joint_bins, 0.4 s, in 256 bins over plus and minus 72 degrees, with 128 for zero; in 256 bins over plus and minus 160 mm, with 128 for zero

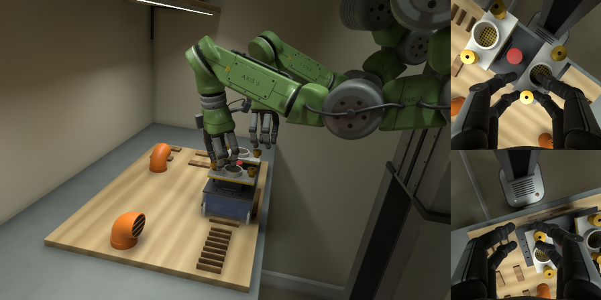R joints -19 -61 90 83 115 164 53, 292 -87 173, -15 9 -98, 25 97 5, 33, tips 18 -25 147, 18 25 147, -18 25 147, -18 -24 147. L joints -16 -36 95 45 72 -146 22, 387 50 157, -19 -17 -97, -55 83 -4, 31, tips 18 24 147, 18 -22 146, -18 -15 146, -18 19 148. Torso joints 813. Base. Camera 277 735 473, 14 -91 -39, -98 -19 10

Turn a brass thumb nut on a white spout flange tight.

128 128 128 128 128 128 128 69 128 128 128 128 128 128 128 128 128 128 128 128 127 130 127 127 131 123 117 62 128 128 128 128 128 128 128 128 128 128 128 128 128 128 128 128
